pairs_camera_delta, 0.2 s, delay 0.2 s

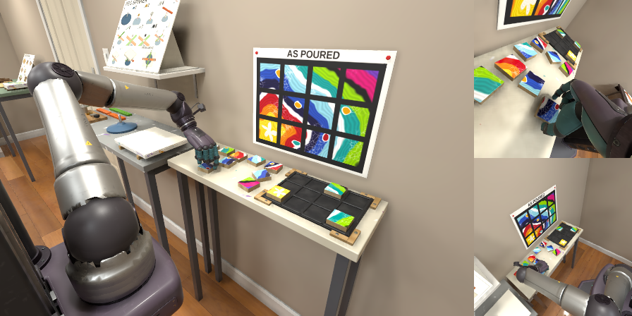R -106 19 894, 2 89 45, 81 24 -53, 38, tips 15 11 124, 15 83 126, 6 44 74, -10 40 66, -22 39 60. Base. Camera 437, -2 -89 -45

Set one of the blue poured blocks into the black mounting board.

position x=+0 y=+5 z=+2 grip=-1 thumb thumb_x=+0 thumb_y=+0 thumb_z=+0 index index_x=+0 index_y=+1 index_z=+0 middle middle_x=+0 middle_y=+0 middle_z=+0 little little_x=+0 little_y=+0 little_z=+0 | base forward=+0 left=+0 turn_left=+0.0
